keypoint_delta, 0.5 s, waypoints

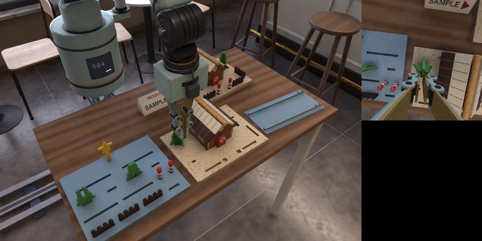R -3 622 592, 0 100 1, 82 0 57, 6. Base. Camera 723, -1 70 71, 100 1 0

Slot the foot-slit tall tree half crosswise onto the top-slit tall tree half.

R500503500488500492511500508 B500500500
